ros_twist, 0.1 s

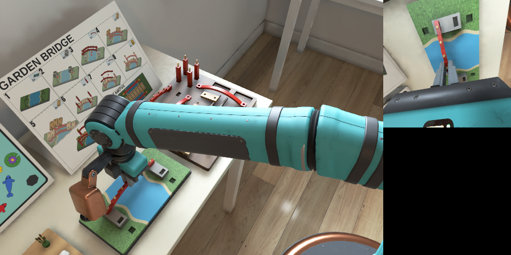R 718 -6 72, 1 1 -100, -97 25 -1, 7. Camera 427 311 786, 22 -58 -79, -94 -35 -1

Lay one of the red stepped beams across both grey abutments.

twist: {linear: {x: 0.001, y: -0.003, z: -0.003}, angular: {x: 0.02, y: -0.04, z: 0.01}}
gripper: {position: 0.022}
